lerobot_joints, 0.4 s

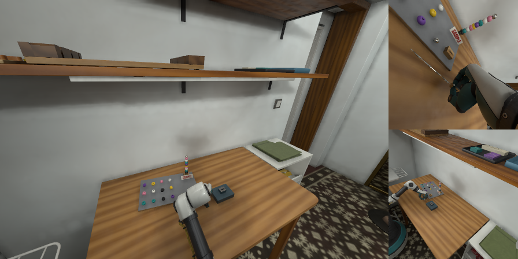R joints 19 2 102 -29 -86 4, 488 -342 25, -14 -39 -91, 95 -33 0, 0, tips 17 38 106, 19 53 107, 7 45 63, -10 43 56, -22 42 51. Torso joints 313. Base. Camera 105 -46 628, 80 -44 -40, -47 -88 3
{"j1.pos": 18.6, "j2.pos": 1.6, "j3.pos": 102.0, "j4.pos": -29.4, "j5.pos": -85.7, "j6.pos": 4.4, "grip.pos": 0, "thumb_x.pos": 17.4, "thumb_y.pos": 37.7, "thumb_z.pos": 105.7, "index_x.pos": 19.1, "index_y.pos": 52.9, "index_z.pos": 107.0, "middle_x.pos": 6.8, "middle_y.pos": 44.8, "middle_z.pos": 62.7, "ring_x.pos": -9.6, "ring_y.pos": 42.8, "ring_z.pos": 56.0, "little_x.pos": -21.7, "little_y.pos": 41.9, "little_z.pos": 51.0, "t1.pos": 312.7, "forward.pos": 0.0, "left.pos": 0.0, "turn_left.pos": 0.0}

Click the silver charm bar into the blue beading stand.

{"j1.pos": 17.2, "j2.pos": 16.1, "j3.pos": 111.9, "j4.pos": -0.5, "j5.pos": -91.5, "j6.pos": 13.9, "grip.pos": 0, "thumb_x.pos": 18.6, "thumb_y.pos": 43.2, "thumb_z.pos": 102.2, "index_x.pos": 20.2, "index_y.pos": 47.4, "index_z.pos": 103.6, "middle_x.pos": 6.8, "middle_y.pos": 44.6, "middle_z.pos": 63.3, "ring_x.pos": -9.7, "ring_y.pos": 43.0, "ring_z.pos": 55.8, "little_x.pos": -21.2, "little_y.pos": 41.1, "little_z.pos": 51.5, "t1.pos": 312.7, "forward.pos": 0.0, "left.pos": 0.1, "turn_left.pos": 0.0}
